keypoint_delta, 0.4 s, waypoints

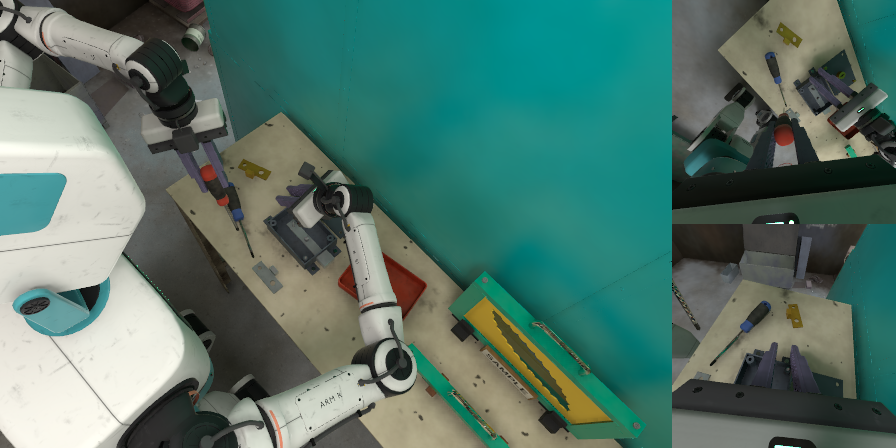R -70 984 521, -52 74 43, 65 2 76, 24. L -197 806 453, 17 97 -19, 96 -12 23, 28. Base. Camera 1049, 4 91 42, 100 -4 0

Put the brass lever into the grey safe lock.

R432512593481493466463491478 L500500500473503494526496506 B500500500
